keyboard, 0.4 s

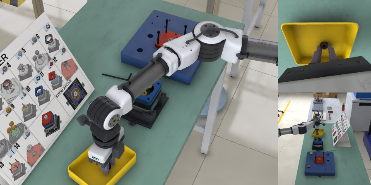R -79 1005 656, 0 100 0, 45 0 89, 22. Camera 1024, 0 73 68, 100 -1 0

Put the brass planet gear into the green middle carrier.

> r5 z14
